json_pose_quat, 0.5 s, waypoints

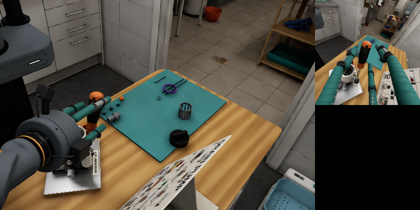R 484 89 233, -35 86 -36, 38 49 79, 70. Base. Camera 880 -180 672, -47 60 -65, 74 67 8
{"arm": {"position": [0.484, 0.089, 0.233], "rotation": [0.261, -0.074, -0.822, -0.502], "gripper": 0.070}, "base": [0.000, 0.000, 0.000]}

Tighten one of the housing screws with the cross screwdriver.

{"arm": {"position": [0.497, 0.058, 0.250], "rotation": [0.195, 0.007, -0.856, -0.478], "gripper": 0.055}}
